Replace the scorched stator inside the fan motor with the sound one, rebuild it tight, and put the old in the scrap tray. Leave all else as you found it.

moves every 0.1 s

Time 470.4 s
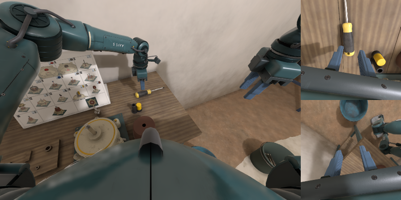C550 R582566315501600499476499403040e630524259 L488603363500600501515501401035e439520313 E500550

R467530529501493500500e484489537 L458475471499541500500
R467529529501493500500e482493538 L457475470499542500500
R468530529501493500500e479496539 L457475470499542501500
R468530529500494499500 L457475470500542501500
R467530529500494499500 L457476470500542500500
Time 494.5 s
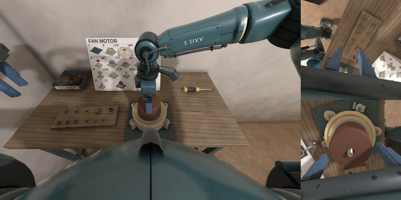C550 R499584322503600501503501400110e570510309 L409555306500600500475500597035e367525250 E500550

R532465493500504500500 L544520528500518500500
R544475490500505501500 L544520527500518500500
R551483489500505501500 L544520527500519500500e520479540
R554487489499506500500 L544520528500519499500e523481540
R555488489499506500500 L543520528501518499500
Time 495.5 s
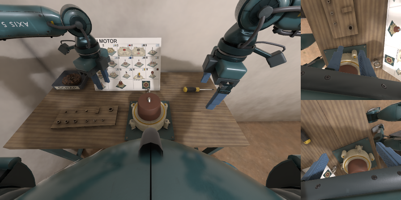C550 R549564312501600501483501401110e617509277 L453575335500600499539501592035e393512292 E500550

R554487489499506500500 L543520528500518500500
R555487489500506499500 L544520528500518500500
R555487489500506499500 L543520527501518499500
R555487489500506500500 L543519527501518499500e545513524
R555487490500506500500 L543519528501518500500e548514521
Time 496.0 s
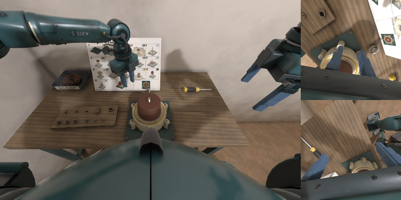C550 R575557306500600500474500404110e631522255 L473585348500600499564501577035e415518307 E500550

R555487490500506499500 L543520528500518500500e550517518
R552488490500505499500 L542521527500518500500
R533492494500503499500 L535528523501515500500
R513497498 L527532518501512500500
L514523511
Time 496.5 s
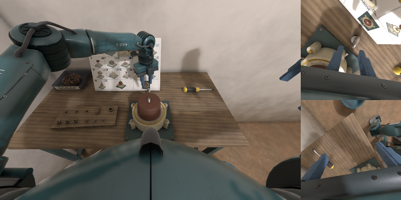C550 R597552301500600500466500406110e634531244 L495599362499600499585501553035e440529314 E500550

R500499501 L505509504
hold
hold
hold
hold
L500500501
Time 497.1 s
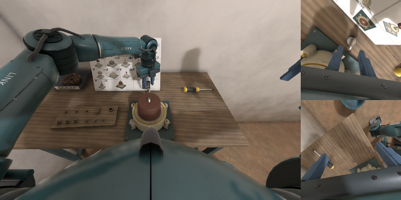C550 R597552302500600500466500406110e634531244 L496601363499600500586501552035e442531314 E500550

hold
hold
hold
L500507500500512500500
L501514500500522500500
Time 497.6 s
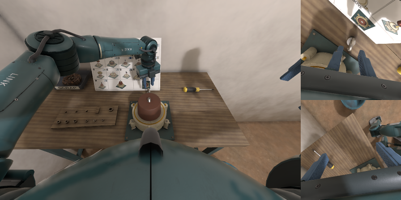C550 R597552302500600500466500406110e634531244 L496603363499600500591501542035e442532315 E500550

L501520500500517500500
L500522500500507500500
L500523500
L500522500
L500518501
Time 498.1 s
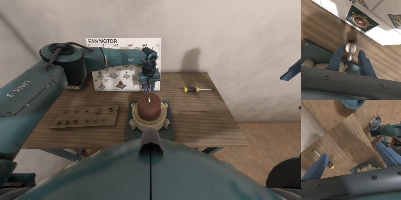C550 R597552302500600500466500406110e634531244 L497614363499600500595501532035e444538315 E500550

L500513500500500500465
L500506500
hold
hold
L500500500
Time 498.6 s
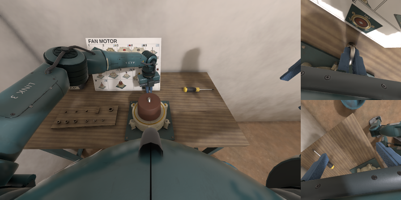C550 R597552302500600500466500406110e634531244 L496617363499600500595501532009e444540314 E500550

hold
hold
hold
L500476500
L500453500
L499439501
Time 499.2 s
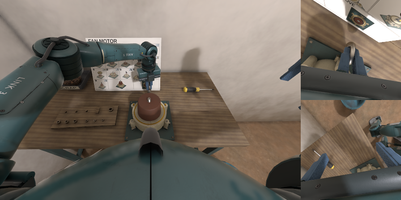C550 R597552302500600500466500406110e634531244 L496604363499600500595501532009e443535315 E500550

L499440499
L501441497
L501444493500499500500e498468496
L502452486500493500500e494470494
L503461482500485500500e493475494
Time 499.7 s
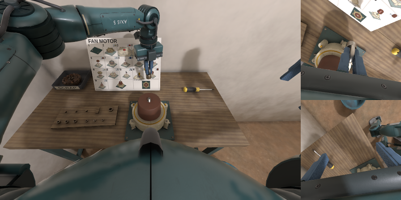C550 R597552302500600500466500406110e634531244 L497578360499600500593500536009e440519312 E500550

L503475482499474500500e495481495
L503485485499465500500
L503492486500460499500
L502493485500459500500
L502494484500459500500
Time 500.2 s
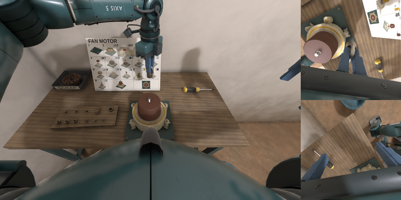C550 R597552302500600500466500406110e634531244 L498570352500600500556500583009e437511310 E500550

L503495483500459500500
L504497481500459500500e496485493
L503498480500459500500
L504498479500459500500
L504499479500459500500
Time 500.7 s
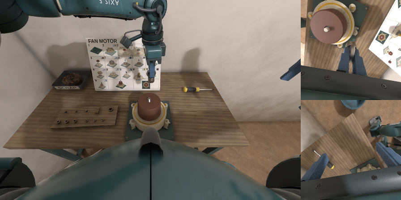C550 R597551302500600500466500406110e634531244 L500568341500600500479500598009e435504307 E500550

L503500479500459500500
L503500478500459500500e501483491
L503499478500459500500e502482490
L504499478500459500500e504482490
L504500479499459500500e505483490
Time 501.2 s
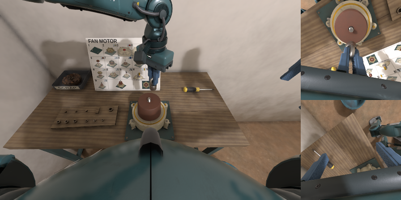C550 R597551302500600500466500406110e634531244 L502568330500600500418500558009e435495302 E500550

L504502479499460500500
L503508481500464500500
L502514484500470500500
L501512491500482500500
L501505497
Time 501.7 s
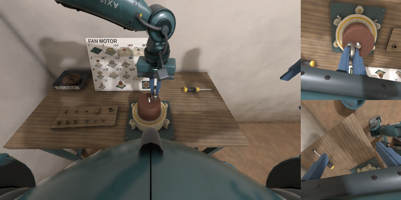C550 R597552302500600500466500406110e634531244 L504573322500600500401500511009e438490299 E500550

hold
L500499500500500500500
L499499500
L491500501
L484501503
L485503503
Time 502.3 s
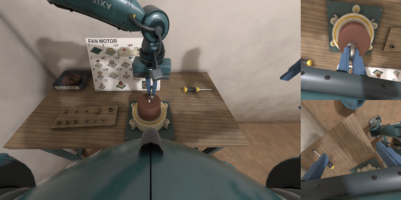C550 R597552302500600500466500406110e634531244 L499573323500600500401500511009e435490298 E500550

L491506502
L497508500
L499508500
L500505500
hold
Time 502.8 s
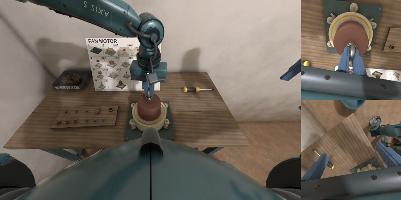C550 R597552302500600500466500406110e634531244 L498576323500600500401500511009e434491299 E500550

hold
hold
hold
L501500499
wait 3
L500503499
L500506499
hold
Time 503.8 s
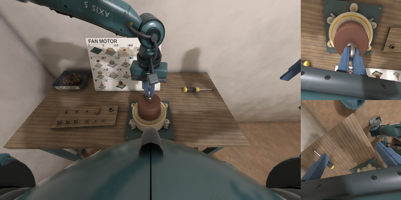C550 R597552302500600500466500406110e634531244 L498577323500600500401499511009e434491299 E500550

hold
hold
L500506499500524499500
L500506499500548500500
L500506500500560500500e491518510
L499506500500560500500e491517509
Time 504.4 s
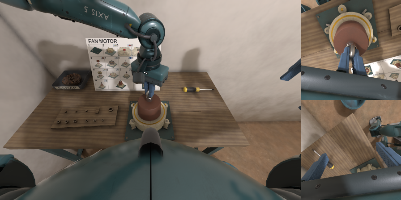C550 R597552302500600500466500406110e634531244 L498576323499600500420499561009e432495302 E500550

L499506500500560500500e491517509
L499506500500561499500e491517508
L499506500500561500500e493518508
L499506500500560500500e493517507
L499506501500560500500e494517507
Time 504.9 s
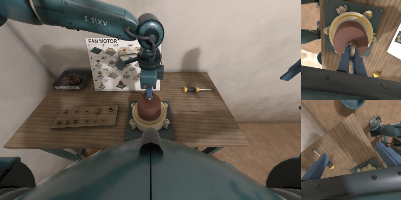C550 R597552302500600500466500406110e634531244 L498577323500600500515500599009e428503306 E500550

L499505501500561500500e495516506
L499505501500561500500e495516506
L499505501500560500500e496515505
L500505501500560500500e496515505
L500505501500560500500e497513504
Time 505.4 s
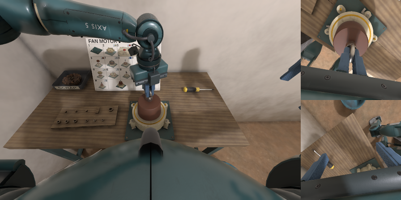C550 R597551302500600500466500406110e634531244 L498577323500600500590500543009e426510308 E500550

L500505502500561500500e497513504
L500505502500561500500e497514504
L500505501500560499500e496512503
L500505501500556499540
L500505501500537499540
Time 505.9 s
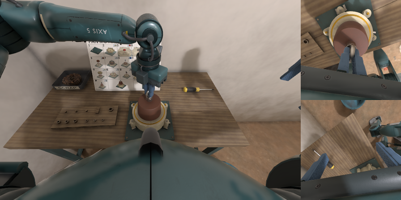C550 R597551302500600500466500406110e634531244 L498577323500600500575500434009e425515310 E500550

L500505501500515500540
L500501501500503500534
L500500500
hold
hold
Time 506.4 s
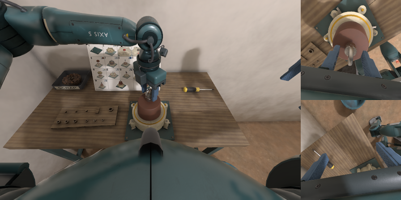C550 R597551302500600500466500406110e634531244 L498578323500600499566500425053e425516310 E500550

hold
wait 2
L500500500500476500500
L500500500500452500500
L500500500500441500500e501489497
L500500500500441500500
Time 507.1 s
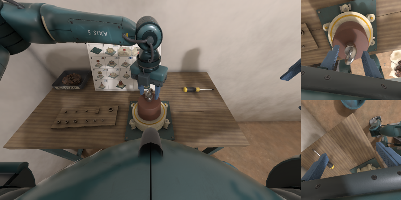C550 R597552302500600500466500406110e634531244 L498578323500600499595500470053e425514309 E500550

L500499500500441500500
L500500500500441500500e502488496
L500500500500440500500
L500500500500440500500
L500500500500441500500e503488496
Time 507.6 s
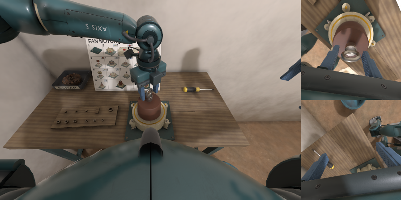C550 R597551302500600500466500406110e634531244 L498578323500600500572500569053e426508307 E500550

L500500500500441500500
L500500500500440500500e504485494
L500499500500440500500
L500499500500441500500
L500500500500441500500e506485493
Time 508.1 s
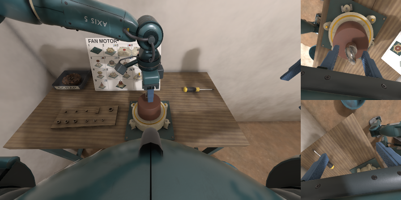C550 R597551302500600500466500406110e634531244 L498578323500600500484500599053e429501305 E500550

L500500500500441500500
L500500500500441500500
L500500500500441500500e509483491
L500500500500440500500
L500499500500440500500
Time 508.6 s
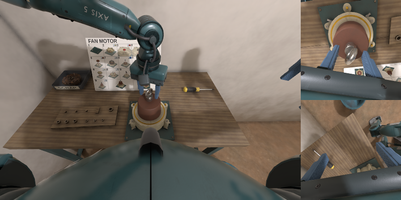C550 R597551302500600500466500406110e634531244 L498578323500600500406500534053e433492300 E500550

L500499500500441500500
L500500500500441500500e515482487
L500500500500445500460
L500500500500465500460
L500500500500486500460
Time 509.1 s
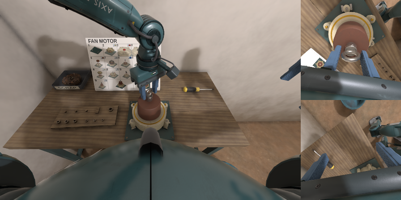C550 R597551302500600500466500406110e634531244 L498577323500600500424500435040e440485295 E500550

L500500500500498500460
L500500500500504500500
L500500500500524500500
L500500500500546500500
L500500500500557500500
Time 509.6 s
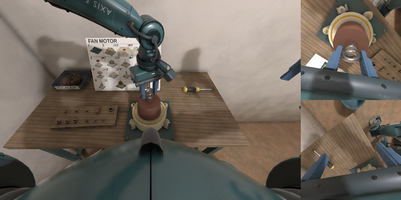C550 R597551302500600500466500406110e634531244 L498577323500600500408500462040e437487297 E500550

L500500500500559500500
L500500500500559500500e488516511
L500500500500559500500
L500500500500559500500
L500500500500560500500
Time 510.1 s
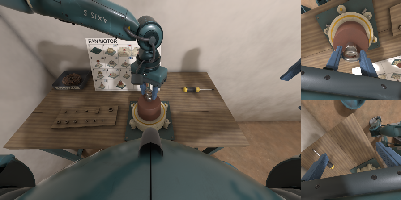C550 R597552302500600500466500406110e634531244 L498578323500600500421500562040e431497302 E500550

L500500500500560500500e493514506
L500500500500559500500
L500500500500559500500
L500500500500560500500
L500500500500560500500e496512505
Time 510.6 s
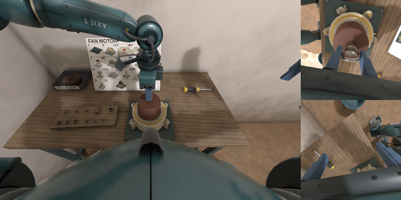C550 R597551302500600500466500406110e634531244 L498578323500600500517500599040e427505306 E500550

L500499500500559500500
L500499500500559499500
L500499500500559499500e496512504
L500499500500560500500
L501499500501560500500
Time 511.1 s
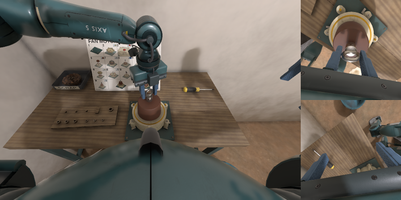C550 R597551302500600500466500406110e634531244 L498578323500600499591500543040e426511308 E500550

L501499500500559500500e498510503
L500499500500559499500
L500499500500560499500
L500499499500556500513e499508502
L501499499500536500500
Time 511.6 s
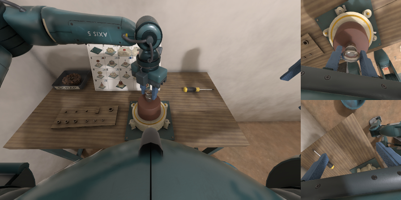C550 R597552302500600500466500406110e634531244 L498578323500600500575500434045e425516310 E500550

hold
L500501500
hold
hold
hold
L500500500500476500500
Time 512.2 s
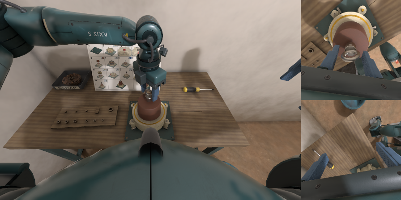C550 R597552302500600500466500406110e634531244 L498578323500600500566500425053e425517310 E500550

L500500500500453500500e501492498
L500500500500442500500
L500500500500441500500e502489497
L500500500500440500500
L500500500500440500500e502488496
